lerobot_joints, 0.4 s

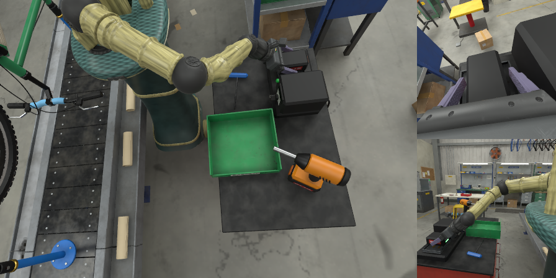R joints -48 95 60 95 16 -47 98, 90 669 43, 0 80 -59, 100 0 0, 96. Torso joints 891. Camera 661 418 870, -31 -12 -94, 5 99 -14
{"j1.pos": -48.0, "j2.pos": 95.1, "j3.pos": 60.1, "j4.pos": 94.5, "j5.pos": 15.7, "j6.pos": -46.9, "j7.pos": 98.3, "grip.pos": 87, "t1.pos": 891.0}

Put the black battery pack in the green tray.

{"j1.pos": -48.8, "j2.pos": 95.8, "j3.pos": 60.1, "j4.pos": 92.3, "j5.pos": 15.6, "j6.pos": -45.6, "j7.pos": 98.0, "grip.pos": 87, "t1.pos": 891.0}
